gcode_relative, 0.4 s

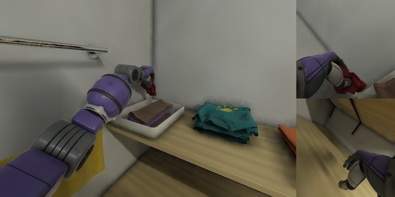R 343 -329 882, 26 0 -97, 97 0 26, 44, tips 15 17 124, 24 76 125, 7 76 125, -10 40 66. L 823 118 1303, 73 -7 -68, -64 26 -72, 19, tips 15 -29 124, 21 -63 125, 4 -64 126, -13 -59 122. Base. Head 10 15. Camera 164 16 1397, 95 17 -26, 17 -99 0

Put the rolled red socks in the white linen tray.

T1 G91 G1 X0.0 Y0.0 Z0.0 A0.0 B0.0 C0.0 S44.8
T2 G91 G1 X-2.6 Y15.1 Z-30.4 A3.0 B7.3 C0.2 S17.8
